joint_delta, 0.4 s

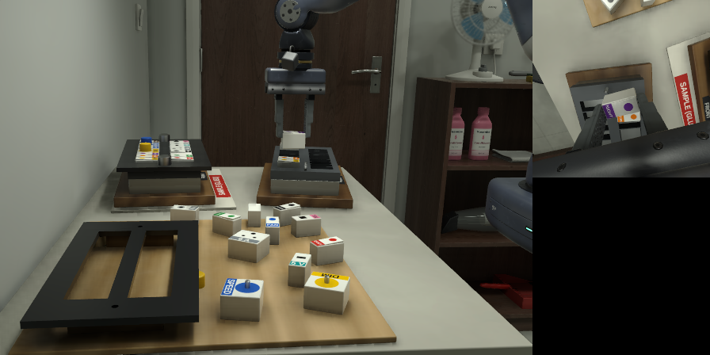R joints 28 40 78 0 62 -120, 496 -233 148, 0 1 -100, 100 2 0, 44. Torso joints 504. Base. Camera 664 823 308, -11 -97 -23, -99 10 2

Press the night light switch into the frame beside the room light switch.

R578566419501512516490 B500500500
